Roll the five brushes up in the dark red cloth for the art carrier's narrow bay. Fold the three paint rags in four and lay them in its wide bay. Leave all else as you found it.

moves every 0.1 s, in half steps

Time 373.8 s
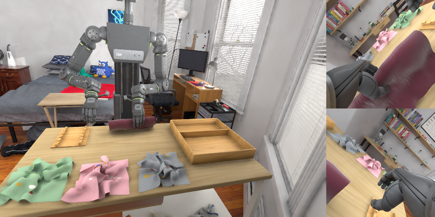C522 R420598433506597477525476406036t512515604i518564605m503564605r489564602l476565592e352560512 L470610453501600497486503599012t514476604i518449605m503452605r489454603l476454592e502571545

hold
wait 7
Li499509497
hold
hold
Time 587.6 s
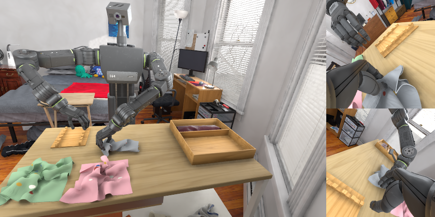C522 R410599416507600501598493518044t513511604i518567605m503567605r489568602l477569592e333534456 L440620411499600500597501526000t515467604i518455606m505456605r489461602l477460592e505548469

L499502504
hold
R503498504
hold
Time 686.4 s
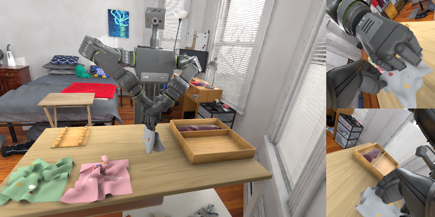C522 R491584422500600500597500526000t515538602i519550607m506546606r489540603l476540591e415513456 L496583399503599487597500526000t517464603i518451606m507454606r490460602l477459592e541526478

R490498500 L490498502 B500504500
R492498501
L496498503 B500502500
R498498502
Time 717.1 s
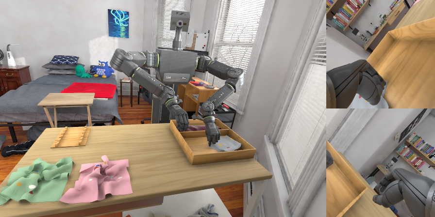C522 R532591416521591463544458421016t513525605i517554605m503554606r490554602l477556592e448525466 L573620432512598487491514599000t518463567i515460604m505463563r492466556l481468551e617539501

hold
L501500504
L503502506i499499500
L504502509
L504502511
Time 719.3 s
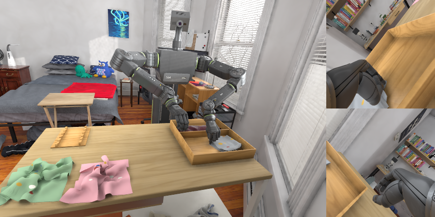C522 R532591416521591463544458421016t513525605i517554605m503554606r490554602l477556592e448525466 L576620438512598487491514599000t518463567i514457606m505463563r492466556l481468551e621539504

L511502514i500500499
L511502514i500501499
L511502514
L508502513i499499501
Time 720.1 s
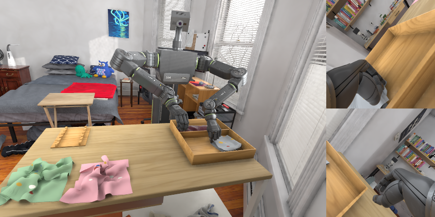C522 R532591416521591463544458421016t513525605i517554605m503554606r490554602l477556592e448525466 L578620441512598487491514599000t518463567i514459605m505463563r492466556l481468551e624539506

Li501505498
Li501504499
hold
Li500502499
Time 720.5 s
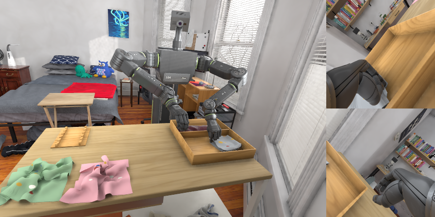C522 R532591416521591463544458421016t513525605i517554605m503554606r490554602l477556592e448525466 L578620441512598487491514599000t518463567i515462604m505463563r492466556l481468551e624539506

Li500501500
Li500501500
L500498502
L500496502i499500500
L498492500
L498484498
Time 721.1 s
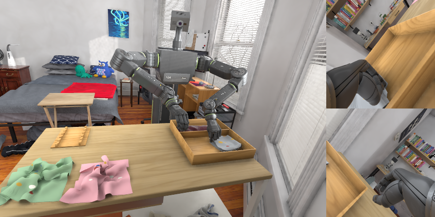C522 R532591416521591463544458421016t513525605i517554605m503554606r490554602l477556592e448525466 L578620441512598487491514599000t518463567i515462604m505463563r492466556l481468551e624539506

L496478499i500499500
L493470497i500498501
L493468495500500502500i500499500
L492462489501502504500
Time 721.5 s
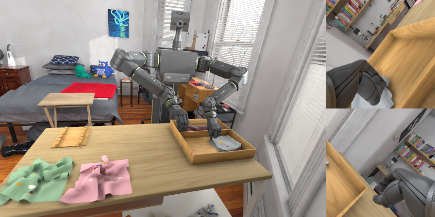C522 R532591416521591463544458421016t513525605i517554605m503554606r490554602l477556592e448525466 L577616440512598487491514599000t518463567i515462604m505463563r492466556l481468551e624537506

L493458485i500499500
L493454485499502504500e499470496
L495454487499500504500i500499500
L497454486499500504500
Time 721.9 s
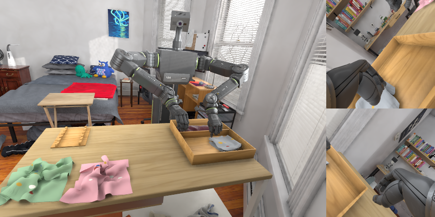C522 R532591416521591463544458421016t513525605i517554605m503554606r490554602l477556592e448525466 L576609437509599487492514599000t518463568i515463604m505463563r492466556l481468551e624532505

L502454487501500506500
L504452489i500499500
L506450489503500506500
L506452491
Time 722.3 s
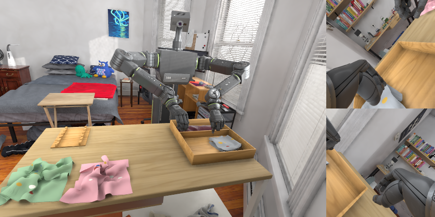C522 R532591416521591463544458421016t513525605i517554605m503554606r490554602l477556592e448525466 L576602435507599488492513599000t518464568i515463603m505463563r492466556l481468551e626528506

L508454490503500504500
L507464493503500504500i500499500e500470502
L505472495e498474500
L502484498502500502500e495486497
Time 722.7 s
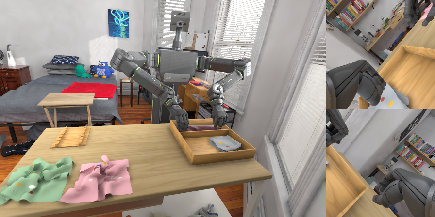C522 R532591416521591463544458421016t513525605i517554605m503554606r490554602l477556592e448525466 L577595433504599489491511599000t518464568i515463603m505463563r492466556l481468551e626523507

L500490500
hold
hold
hold
Lt500499501i499498501
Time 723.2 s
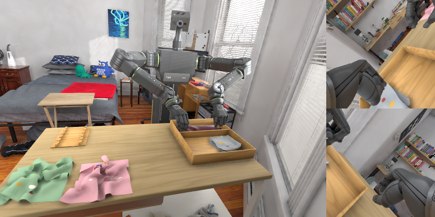C522 R532591416521591463544458421016t513525605i517554605m503554606r490554602l477556592e448525466 L577594433504599490491510599000t518464568i515463603m505463563r492466556l481468551e626522507

Lt500499509i499487504m500500507r500500502
Lt498510528i498469505m499492525r500502516l501502508
Lt496532536i500459502m498469539r498484539l500495528
Lt496546525i503464498m499450533r498456543l496470539
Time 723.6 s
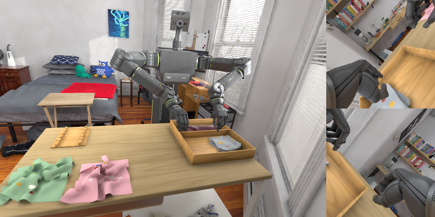C522 R532591416521591463544458421016t513525605i517554605m503554606r490554602l477556592e448525466 L577594433504599490491510599030t515481602i514428608m504447597r491462585l480469570e626522507

Lt497536509i501476496m499455517r498444528l493445526
Lt499520499i503488497m500477503l496451507
Lt500507498m500491499r500483499l497472495
Lr500494498
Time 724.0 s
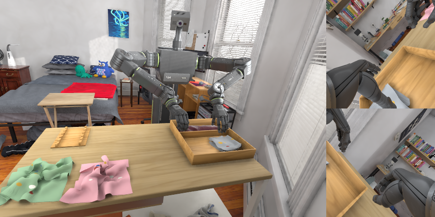C522 R532591416521591463544458421016t513525605i517554605m503554606r490554602l477556592e448525466 L577594433504599490491510599080t513509604i517412604m503412605r489413603l476414587e626522507

Lr500497499l500497498
Lm500499500 B500498500
B500492500
B500484500
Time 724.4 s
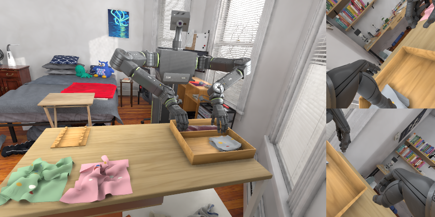C522 R531590416520591463544458421016t513525605i517554605m503554606r490554602l477556592e447525466 L576594433504599490491510599080t513510603i518411604m503410605r489410602l477415587e625522507

L496498501 B500474500
B500465500
B500457500
B500450500
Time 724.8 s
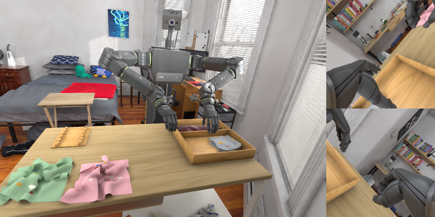C522 R516591412521591463544458421016t513525605i517554605m503554606r490554602l477556592e434525463 L561594429504599490491510599080t513510603i518411604m503410605r489410602l477415587e612522503

B500444500
B500439500
B500434500
B500431500
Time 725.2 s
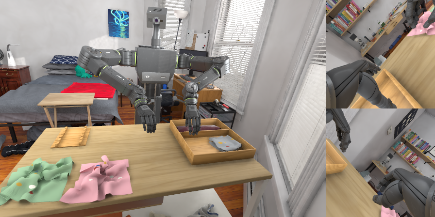C522 R492590405521591463544458421016t513525605i517554605m503554606r490554602l477556592e410525456 L537594422504599490491510599080t513510603i518411604m503410605r489410602l477415587e589522497

B500429500
B500429500
B500429500
B500431500
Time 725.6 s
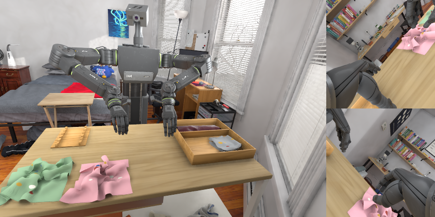C522 R463591398521591463544458421016t513525605i517554605m503554606r490554602l477556592e382525449 L508594415504599490491510599080t513510603i518411604m503410605r489410602l477414587e561522490

B500434500
B500438500
B500443500
B500449500
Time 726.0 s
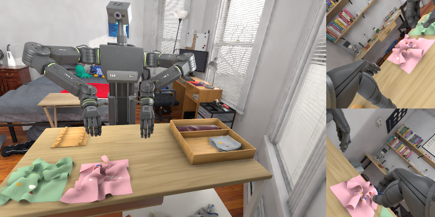C522 R439591391521591463544458421016t513525605i517554605m503554606r490554602l477556592e357525442 L484594408504599490491510599080t513510603i518411604m503410605r489410602l476414587e536522483

B500457501
B500465501
B500473500
B500481499
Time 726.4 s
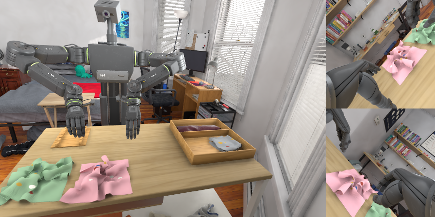C522 R426591388521591463544458421016t513525605i517554605m503554606r490554602l477556592e343525438 L471594405504599490491510599080t513510603i518411604m503410605r489410602l476413587e521522479

B500491500
hold
hold
hold
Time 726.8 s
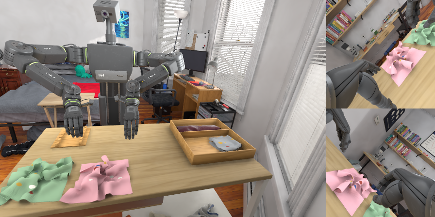C522 R425590388521591463544458421016t513525605i517554605m503554606r490554602l477556592e341525437 L470594405504599490491510599080t513510603i518411604m503410605r489410602l476413586e519522479

hold
hold
hold
hold
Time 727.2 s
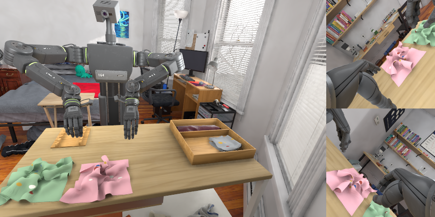C522 R425591387521591463544458421016t513525605i517554605m503554606r490554602l477556592e340525438 L470594404504599490491510599080t513510603i518411604m503410605r489410602l476413586e519522478

hold
hold
hold
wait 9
R500500502 L500500500t500493501i500503501m500503500r500503500l500503501
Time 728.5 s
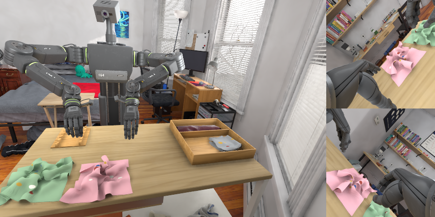C522 R425591388521591463544458421016t513525605i517554605m503554606r490554602l477556592e340525438 L470594404504599490491510599080t513510603i518411604m503410605r489410602l476413587e519522478

R502504500 L500504498498500500500t500487501i500508501m500509500r500509500l500507503
R504510499 L497508496496500501500t499484501i500512501m500512500r500512500l500511505
R506516497 L497514494492502499500t499487500i500511500m500512500r500512500l500512503
R507522497 L496518491490502500500t500487500i500510499m500512500r500512500l500512501
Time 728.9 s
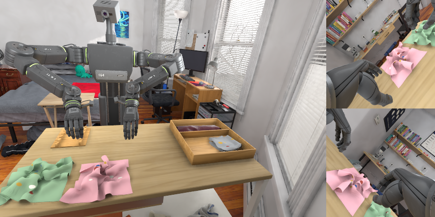C522 R426592387521591463544458421016t513525605i517554605m503554606r490554602l477556592e341526437 L470596403504599487492513599055t512493604i518425606m503424605r489424602l477428592e519524478

R507526495 L496522489490502500500t500486500i500510500m500512500r500512500l500511500
R507528495502500502500 L495524485490502500500t500486500i500512500m500512500r500512500l500510499
R507530493 L495524485490502500500t500489500i500512500m500512500r500512500l500510500
R509530492 L493524485488502500500t500497500i500512500m500512500r500512500l500505500
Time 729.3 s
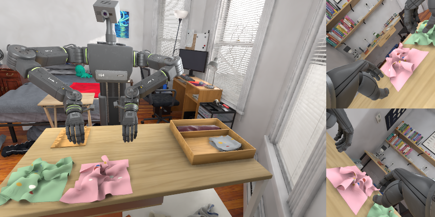C522 R427597386520591464544459420016t513525605i517554605m503554606r490554602l477556592e343529436 L469600400504598482493518598025t512478605i517439605m503439605r489439602l477442592e518528477

R509528492 L493524485488502500500t500498500i500505500m500505500r500505500l500504500
R509528494e523516494 L493524485488502502500t500498500i500505500m500505500r500505500
R509526494502502502500e525514493 L495524485490504502500t500495499i500503499m500501500
R509528494e527512493 L495522483490504502500t502485495i500509497m500504498
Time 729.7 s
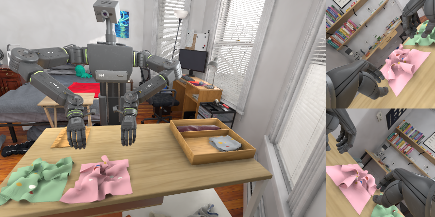C522 R428602384520592465544460420016t513525605i517554605m503554606r490554602l477556592e347532436 L468604397503597476494524597016t513474604i517446605m503445605r489446602l477444592e516533477

R509528492e522520496 L495522483490504500500t500498500i500502500m500501500
R510528490502502502500e526520495 L494522481490502500500t501491497i500505499m500503499
R511528492e528518495 L493524483490504500500t499507502i500497501m500500501
R509530492502502502500e528520495 L495526483490504502500
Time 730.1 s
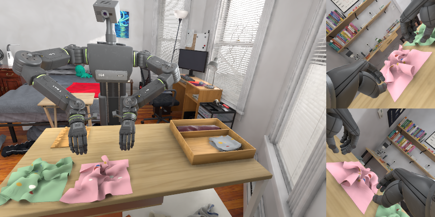C522 R430607382519592466544461419016t513525605i517554605m503554606r490554602l477556592e350534435 L467608394502596471496529596009t513470603i518449604m503447605r489446602l477444592e515537476

R509528492 L495526485490504502500
R507526493 L497524486492502501500
R507526495 L496524491492500499500e482522493
R506526497502500500500 L497522493494500499500e482520493
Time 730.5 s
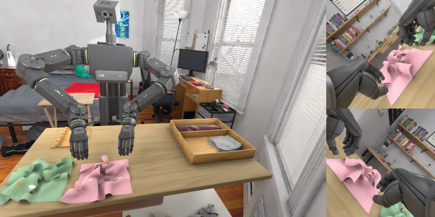C522 R431612381518592466543462418016t513525605i517554605m503554606r490554602l477556592e353538434 L466612391502594466497534594015t512475604i518447605m503446605r489446602l477444592e513542475

R504526497 L497524494494500499500
R501528496 L499526496
R501528496 L499528496496500501500
R502526498 L500526498496500501500
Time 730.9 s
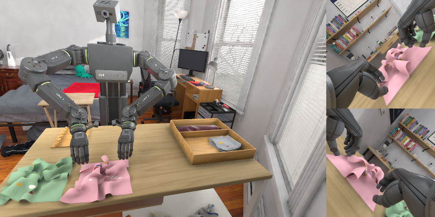C522 R432617380518593467543463418016t513525605i517554605m503554606r490554602l477556592e355541435 L466617390502593464497536593015t512475604i518447605m503446605r489446602l477444592e511546475

R502522498 L500524498496500501500
R502518500 L500518500
R500512500 L500514500
R500506500
